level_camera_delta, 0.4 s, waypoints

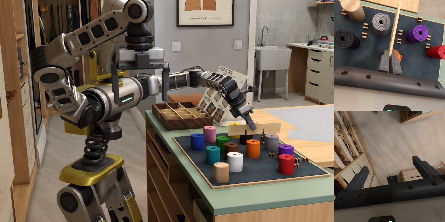R -66 212 977, 0 100 0, 97 0 23, 110. L 350 472 1593, 52 85 7, 15 -1 -99, 4. Base. Camera 602, 0 24 97, 100 1 0

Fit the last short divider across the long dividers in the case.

R500500500500500500500 L459497663501504500496 B500500500
